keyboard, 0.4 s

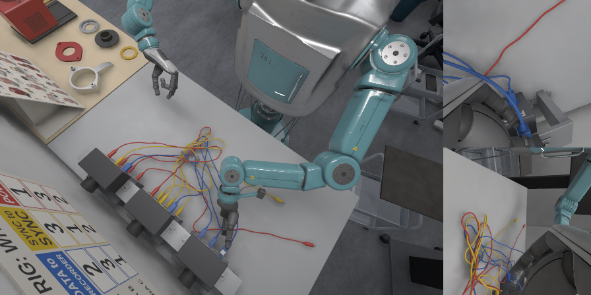R -175 606 435, -22 72 -66, 95 0 -31, 13, tips 15 27 124, 15 67 125, 6 43 74. L 43 673 -37, -11 6 -99, 0 -100 -6, 1, tips 16 -36 124, 16 -58 125, 7 -45 62. Base. Camera 809, 4 93 37, 100 -4 0

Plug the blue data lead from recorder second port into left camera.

L> a5 r1 s7 i1 q1 l1 x1 index 0 0 -2
